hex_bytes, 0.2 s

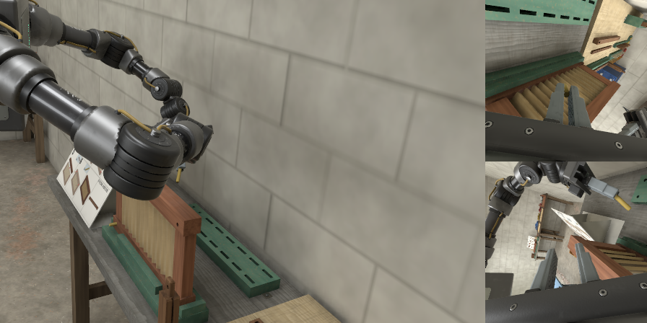R -176 418 1195, -43 30 85, 57 82 -1, 28. L -134 550 1361, 21 60 -77, 36 -78 -51, 8. Base. Camera 790, 4 35 93, 100 -10 0

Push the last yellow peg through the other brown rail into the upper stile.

87E9AF81F82E763754BDF6FC9EC85A59D6D27E9FF1800800800
